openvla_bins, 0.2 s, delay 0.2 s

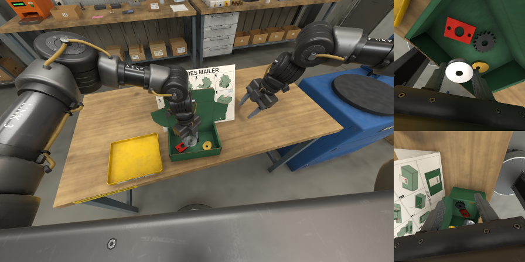R 212 -93 592, -30 47 83, 44 84 -31, 60. L -26 41 623, 12 67 74, 69 -59 42, 51. Base. Head -5 55. Camera 643, 0 -57 -82

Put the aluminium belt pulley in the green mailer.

128 128 128 128 128 128 139 128 141 147 128 128 128 87 128 128 128 128 128
